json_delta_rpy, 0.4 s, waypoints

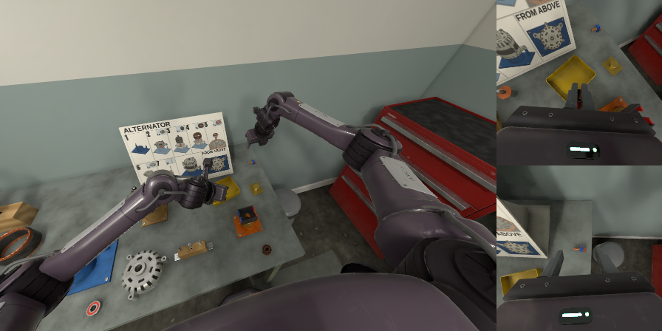R 698 -226 146, 43 6 -90, 12 -99 0, 62. L 514 -20 125, 53 -36 -77, -56 -83 0, 6. Base. Camera 132 -8 658, 64 -21 -74, -30 -95 1

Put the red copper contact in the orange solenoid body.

{"right": {"position": {"x": 0.0, "y": -0.2, "z": -0.1}, "rotation": {"roll": 0.0, "pitch": 0.1, "yaw": 0.0}}, "left": {"position": {"x": -38.5, "y": -25.8, "z": 11.8}, "rotation": {"roll": 2.2, "pitch": 3.9, "yaw": -25.7}, "grip": 0.00}, "base": {"forward": -0.2, "left": -0.2, "turn_left": 0.0}}
